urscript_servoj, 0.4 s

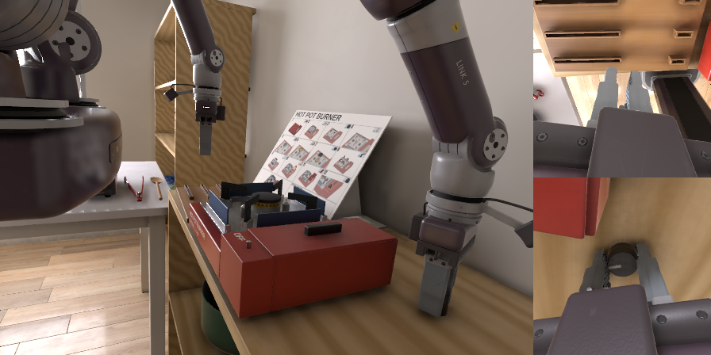R joints 6 59 18 65 0 38 -118, 554 -241 17, 0 0 -100, 93 37 0, 33. L joints 20 3 43 106 0 29 -36, 347 294 147, -1 -1 -100, -26 -97 1, 14. Torso joints 725. Base. Camera 158 -492 262, 41 88 -22, 91 -41 7
servoj([0.1054, 1.0341, 0.3078, 1.1270, 0.0002, 0.6716, -2.0561]) # right
rq_move(166) # right
servoj([0.3553, 0.0475, 0.7497, 1.8461, 0.0080, 0.5034, -0.6226]) # left
rq_move(218) # left
set_torso([0.725])
set_base([0.000, 0.000, 0.0000])

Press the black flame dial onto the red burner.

servoj([0.1058, 1.0021, 0.3108, 1.1487, -0.0023, 0.6739, -2.0503]) # right
rq_move(255) # right
